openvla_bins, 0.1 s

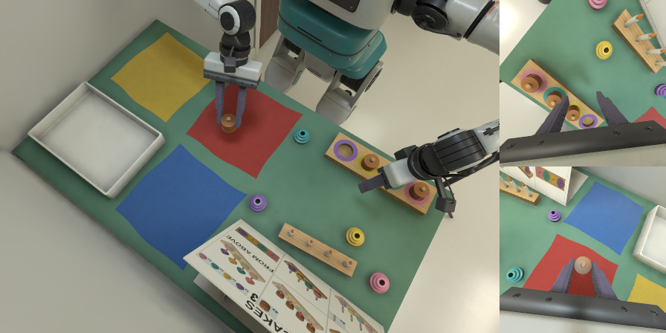R -55 -124 816, -11 72 69, -97 -24 9, 40. L 318 42 768, -14 27 95, -94 26 -21, 68. Base. Camera 1590, 0 -37 -93

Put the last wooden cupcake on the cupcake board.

128 128 128 128 128 128 64 125 133 128 129 126 130 135 128 128 128
